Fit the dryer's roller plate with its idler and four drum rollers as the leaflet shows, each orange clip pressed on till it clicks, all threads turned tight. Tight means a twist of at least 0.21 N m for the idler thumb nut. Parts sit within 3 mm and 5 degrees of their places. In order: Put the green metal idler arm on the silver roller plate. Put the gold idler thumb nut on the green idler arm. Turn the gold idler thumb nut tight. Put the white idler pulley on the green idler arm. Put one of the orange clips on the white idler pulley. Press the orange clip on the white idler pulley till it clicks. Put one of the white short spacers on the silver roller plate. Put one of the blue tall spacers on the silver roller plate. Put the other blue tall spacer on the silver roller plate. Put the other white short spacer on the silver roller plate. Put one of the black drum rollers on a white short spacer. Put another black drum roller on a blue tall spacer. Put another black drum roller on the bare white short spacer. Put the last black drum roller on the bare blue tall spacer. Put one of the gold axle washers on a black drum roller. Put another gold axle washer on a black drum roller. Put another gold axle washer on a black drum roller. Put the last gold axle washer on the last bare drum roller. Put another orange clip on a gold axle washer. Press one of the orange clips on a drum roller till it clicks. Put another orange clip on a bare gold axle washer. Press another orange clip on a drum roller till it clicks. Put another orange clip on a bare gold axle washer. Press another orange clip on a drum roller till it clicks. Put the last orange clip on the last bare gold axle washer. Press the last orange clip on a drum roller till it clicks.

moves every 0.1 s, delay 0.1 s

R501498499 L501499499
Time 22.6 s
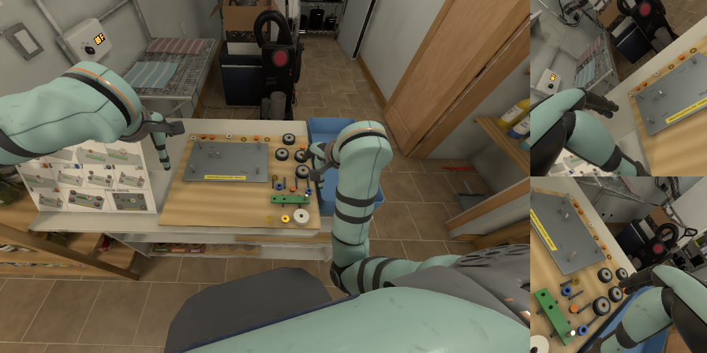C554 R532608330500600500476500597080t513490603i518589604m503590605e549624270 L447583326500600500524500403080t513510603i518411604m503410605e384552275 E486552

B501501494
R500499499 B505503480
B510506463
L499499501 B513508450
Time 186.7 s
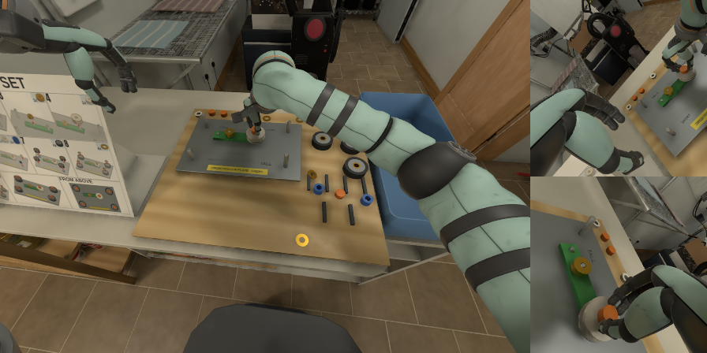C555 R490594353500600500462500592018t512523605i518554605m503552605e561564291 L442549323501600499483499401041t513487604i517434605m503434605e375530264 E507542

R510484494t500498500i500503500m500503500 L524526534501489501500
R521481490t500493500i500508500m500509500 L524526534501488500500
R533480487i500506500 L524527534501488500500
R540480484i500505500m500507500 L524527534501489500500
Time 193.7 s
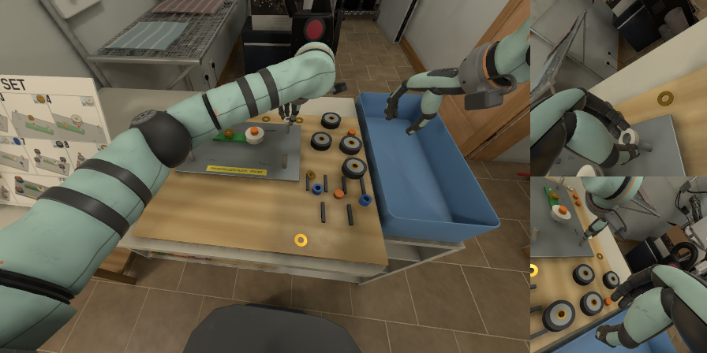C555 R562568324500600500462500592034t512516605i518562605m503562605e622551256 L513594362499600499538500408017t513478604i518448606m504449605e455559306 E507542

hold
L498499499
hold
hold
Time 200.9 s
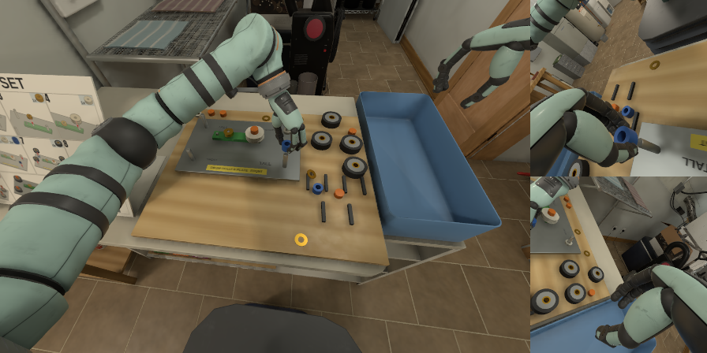C555 R575552322500600500462500592034t512516605i518562605m503562605e625543251 L509587329500600500432500574016t512476605i518448606m503447605e439562307 E507542

hold
L498500499
L498507498t501491498m501502499
L499513498
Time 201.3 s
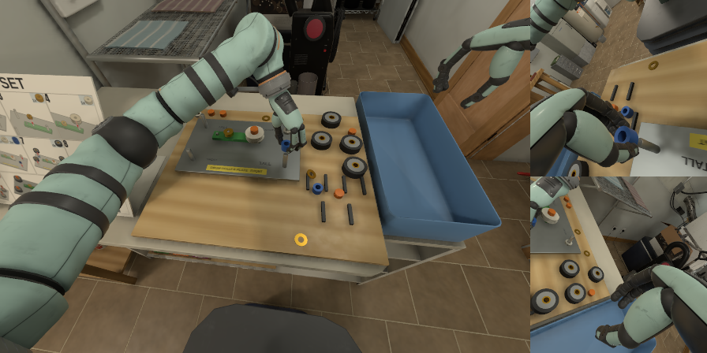C555 R575552322500600500462500592034t512516605i518562605m503562605e625543251 L509587329500600500433500574017t513477605i518447606m503447605e439562307 E507542

L499510498
L499506499
L499503499e504506498
L499502498
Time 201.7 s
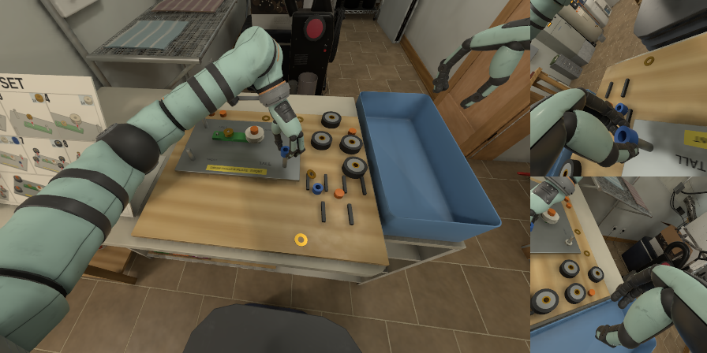C555 R575552322500600500462500592034t512516605i518562605m503562605e625543251 L509592329500600500432500574017t513477605i518447606m504447605e439565307 E507542

hold
L499500499
hold
hold
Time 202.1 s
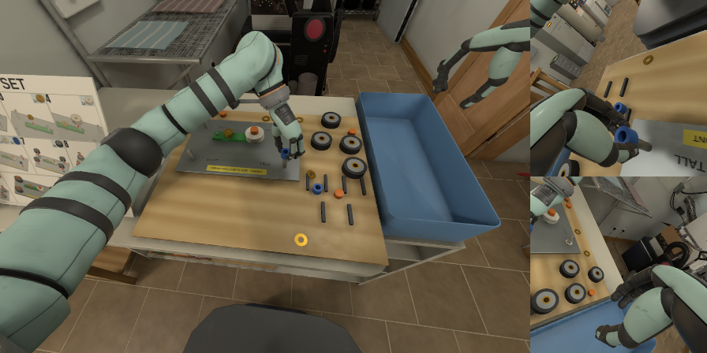C555 R575553322500600500462500592034t512516605i518562605m503562605e625543251 L509593329500600500433500574017t513477605i518447606m504447605e440567306 E507542

L498508499
L498518499
L499521499
L499520499
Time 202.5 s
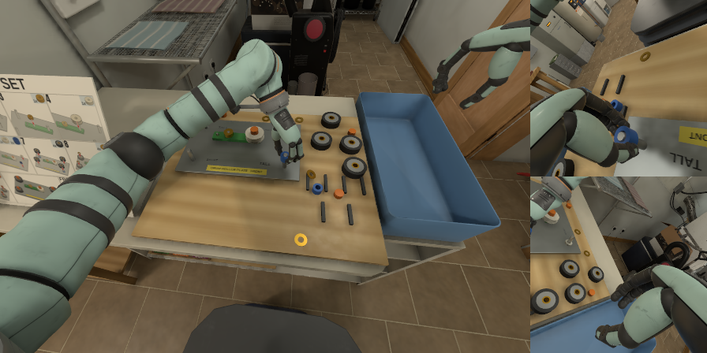C555 R575553322500600500462500592034t512516605i518562605m503562605e625543251 L509598329500600500432500574017t513477605i518447606m504447605e439569306 E507542

L499513499
L499506499
hold
L499500499
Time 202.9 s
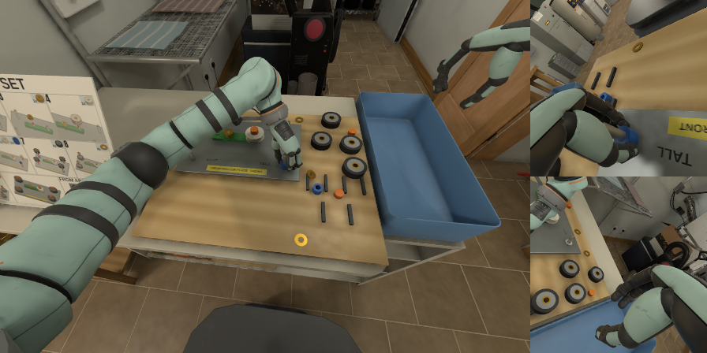C555 R575552322500600500462500592034t512516605i518562605m503562605e625543251 L509604329500600500433500574017t512477605i518447605m504447605e440573304 E507542

L499500499t502489497i499507498m500503499
Lt502488497
Lt501491498i499506499
Lt500497500i500502500m500501500
Lt500501500i501500500m500499500
Lt500501500i500499500m500498500
Lt500502500i500498500m500498500
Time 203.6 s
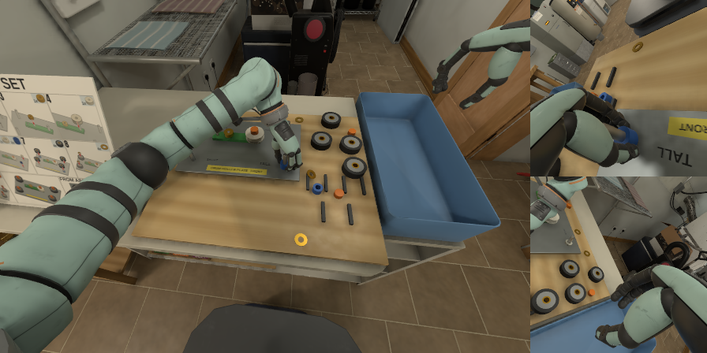C555 R575553323500600500462500592034t512516605i518562605m503562605e625543251 L509604329500600500433500574019t512478605i518447606m504447605e440573304 E507542

Lt500502500i500497500m500497500
Lt500506500i500491500m500494500
Lt500512499i500485499m500489500
Lt500513499i499484499
Lt501511499i499487499
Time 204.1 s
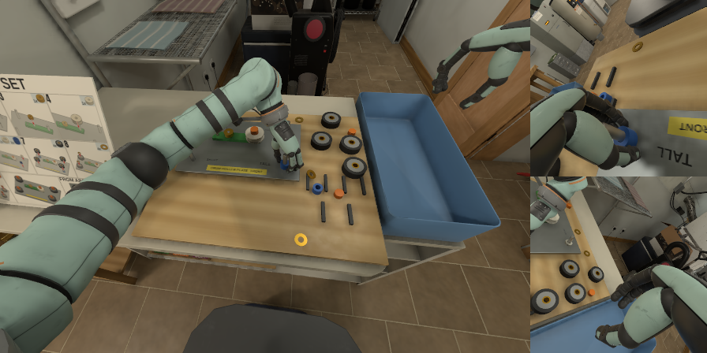C555 R575553323500600500462500592034t512516605i518562605m503562605e625543251 L509604329500600500433500574030t512483605i518440605m504440605e440573304 E507542

Lt500503500i499492499m500497500
Lt500498500i500499500m500497500
Lt500496501i500504501m500497501
L499498499t500496500i500506501
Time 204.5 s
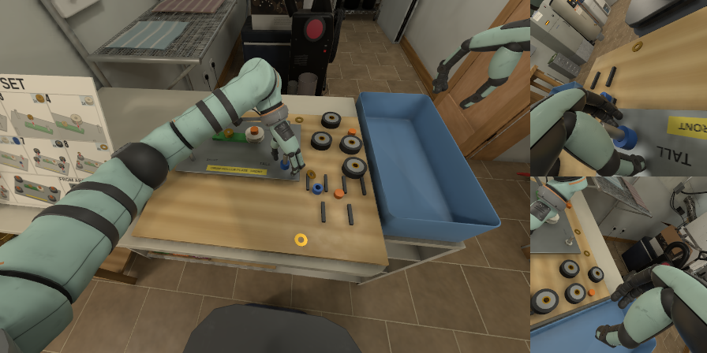C555 R575552322500600500462500592034t512516605i518562605m503562605e625543251 L509604329500600500432500574047t513491604i517428604m504435605e440573304 E507542

L499495499t500498500i500502501
L499487499500499500500t500494500i500503500m500502500
L499479499500496500500t500490499i500505500m500504499
L499476499500485500500t501489499i500507499m500505499
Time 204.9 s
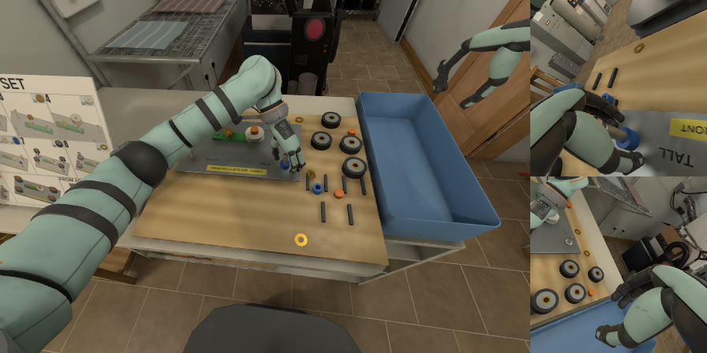C555 R575553322500600500462500592034t512516605i518562605m503562605e625543251 L509602329500600500432500573042t513487604i517432605m504433606e440572305 E507542

L499476499500473500500t500503500i501500500m500499500
L503477499500467500500
L508478500500466499500
L514483500500467499500e494499499
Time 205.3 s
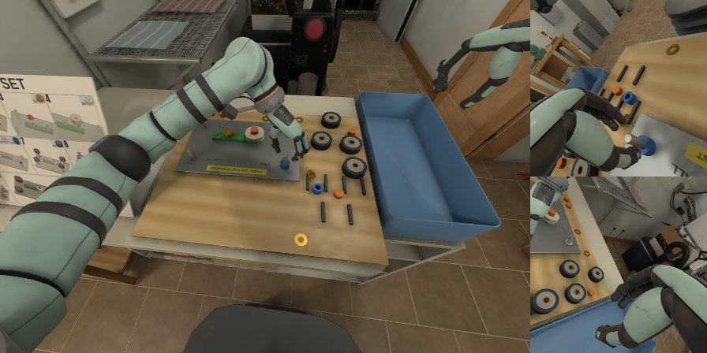C555 R575552322500600500462500592034t512516605i518562605m503562605e625543251 L510592329499600500411499545036t513484604i518435605m504435605e432569305 E507542

L518489499500467499500
L521495496500467499500
L521499493501467500500
L519502489501466500500
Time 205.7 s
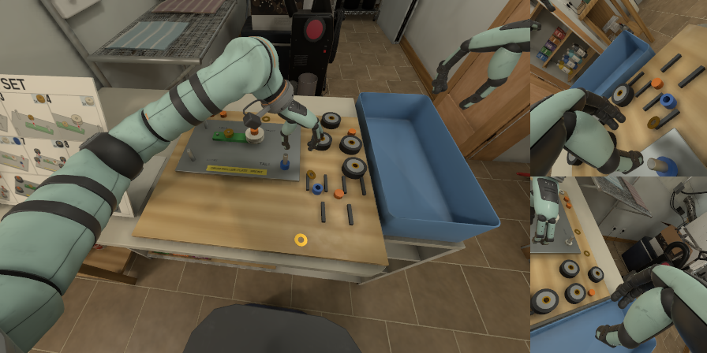C555 R575553323500600500462500592034t512516605i518562605m503562605e625544251 L518588329499600499400499495040t513487604i518434605m504434605e431567305 E507542

L517504486501466499500e511499502
L514506483500467499500
L510507481500467499500
L506508479500466500500
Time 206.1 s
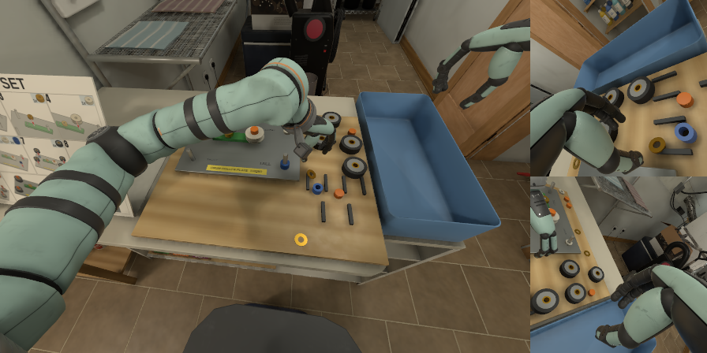C555 R575552322500600500462500592034t512516605i518562605m503562605e625543251 L526590323500600500416499446040t513487604i518434605m504434605e435565306 E507542

L504509479500466500500
L502511479500466500500
L500511482500469500500
L500505489501481500500e517496499
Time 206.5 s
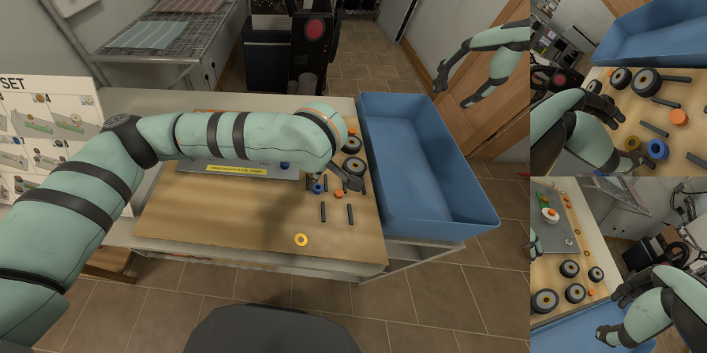C555 R575552322500600500462500592034t512516605i518562605m503562605e624543251 L528595315500600500454500411040t513487604i518434605m504434605e444560308 E507542

L499500496500493500500e507501499
hold
L499499499500500500500
L499500499t500497500i499503500m500503500
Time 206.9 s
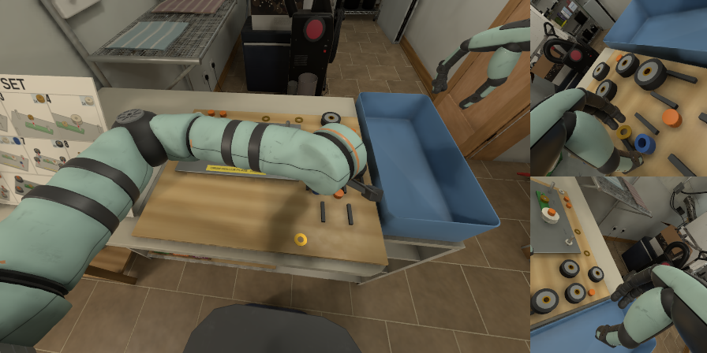C555 R575553323500600500462500592034t512516605i518562605m503562605e624543251 L528597312500600500470500405040t513487604i518434605m504434605e448559308 E507542

L499509499t500495500i499505500m500505500
L499517499
L499518499t500496500i500505500m500505500
L499515500t500496500i500505500m500505500
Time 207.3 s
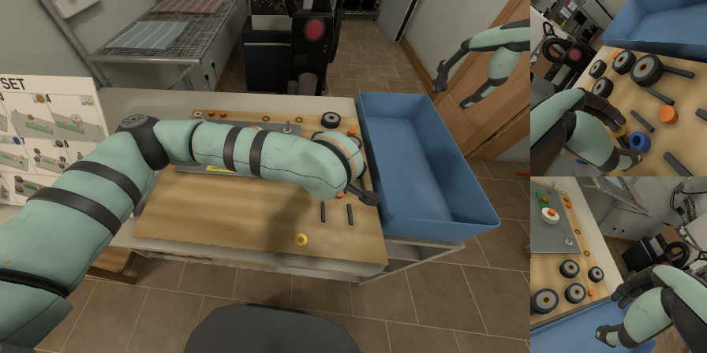C555 R575553323500600500462500592034t512516605i518562605m503562605e624543251 L528601312500600500470500405033t513483604i517438605m504438605e448562307 E507542

L499511499i500505500m500505500
L499507499t500496500i500505500m500505500
L499502499t500496500i500505500m500505500
Lt500496500i500505500m500505500
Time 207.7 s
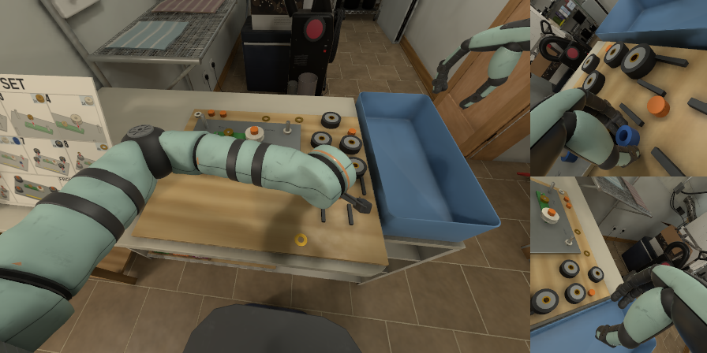C555 R575553323500600500462500592034t512516605i518562605m503562605e624543251 L528607312500600500470500405024t513480604i517443605m504443605e448566306 E507542

Lt500501500i500501500m500505500
Lm500505500
Lt500498500i500503500m500500499
Lt500491498i500505498m500500499
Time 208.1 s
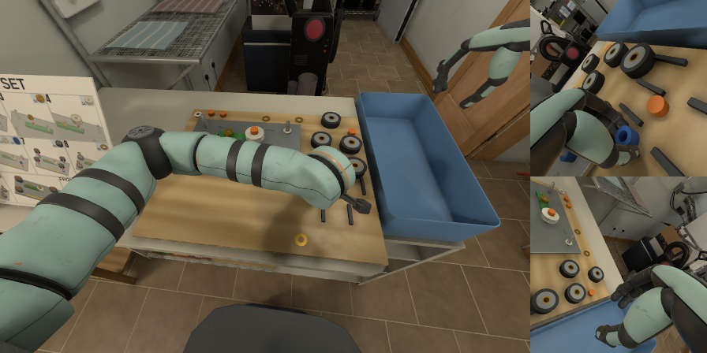C555 R575553323500600500462500592034t512516605i518562605m503562605e624543251 L528607312500600500470500405020t513480605i517446606m504449606e448566306 E507542

L499498499t500492499i500505499
L499492499i500504499
L498483500500497500500m500501500
L493473504500489500500t501494499i500506499
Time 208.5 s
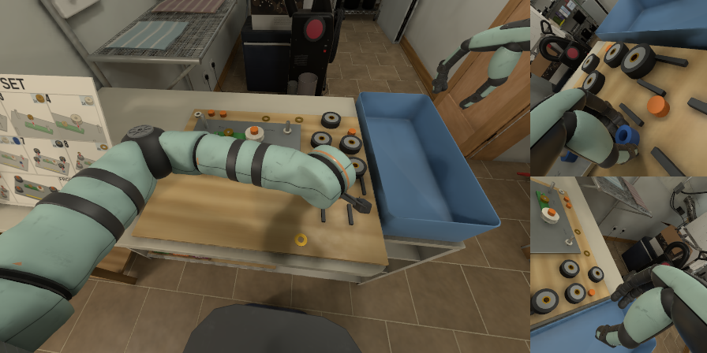C555 R575553323500600500462500592034t512516605i518562605m503562605e624543251 L528606312500600500470500405017t512477605i518446606m504448605e448565306 E507542

L486467508500482500500t501493498i500506498m500502499
L477466515500479500500t501492498i500507498
L469469522500477500500t501491498m500502499
L462476526500477500500t501490497i499507497m500502499
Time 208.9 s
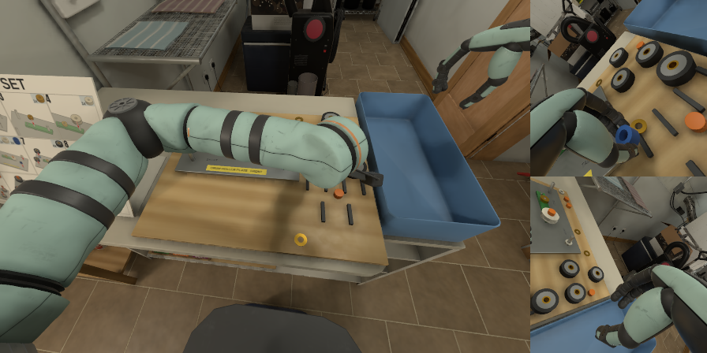C555 R575553323500600500462500592034t512516605i518562605m503562605e624543251 L522593317500600500493500400017t513477604i518447606m504449605e447552308 E507542

L459482528500477500500t502489497i499508497
L458488529500477501500e478484499
L458492529500477501500e479489498
L458494529500477500500e479491497
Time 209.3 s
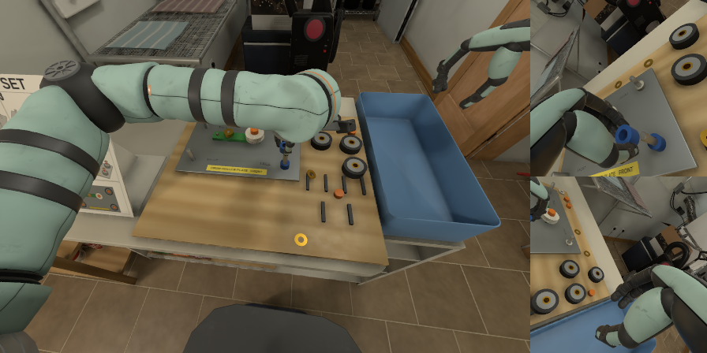C555 R575552322500600500462500592034t512516605i518562605m503562605e625543251 L506586329500600500527500404016t513477604i518447605m504449604e437541308 E507542

L457496529500477500500e482492497
L457499529500478501500e485487496
L458500529500478501500
L458500529501478500500
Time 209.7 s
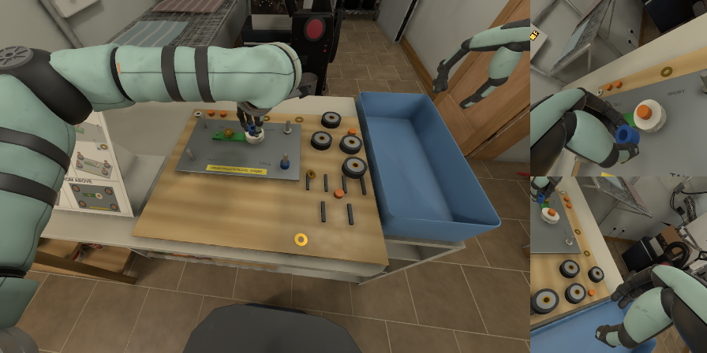C555 R575552322500600500462500592034t512516605i518562605m503562605e625543251 L487585343500600500559500419016t513477604i518447605m504449604e428535307 E507542

L458501529501478500500
L458502529500477500500
L458502529500477501500
L460501528501478501500
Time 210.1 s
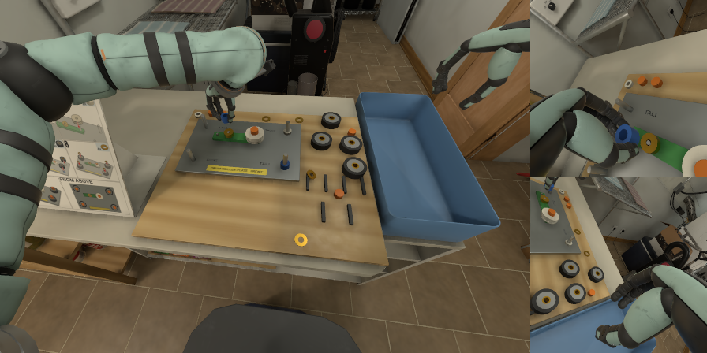C555 R575553323500600500462500592034t512516605i518562605m503562605e625544251 L469586356501600499583499444016t513477604i518447605m504449604e424534306 E507542

L463501525501478500500
L472500518501478500500
L482499512501480501500
L491499506501488501500e516499503
